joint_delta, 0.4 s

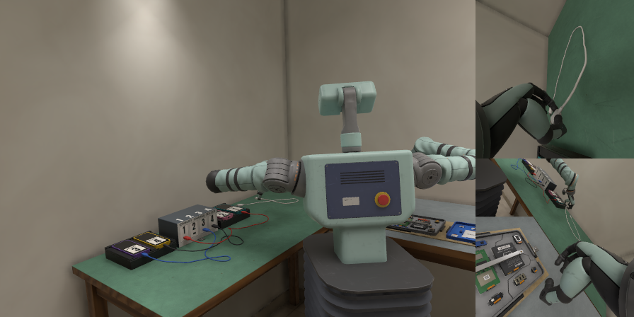R joints 26 87 -8 109 139 -83 -17, 433 -334 133, -5 2 -100, 41 91 0, 18, tips 14 18 90, 14 60 92, 6 37 62. L joints 64 64 -55 108 63 -93 75, 587 274 70, 10 35 -93, -99 12 -6, 3, tips 14 -27 90, 16 -48 92, 5 -37 53. Torso joints 198. Base. Camera -1114 391 566, 99 -2 -17, -2 -100 -5

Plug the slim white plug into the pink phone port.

R496501503501501501498501t500500500i500500500m500500500 L370724555597534832170497t502483491i503516489m500500500 B500500500
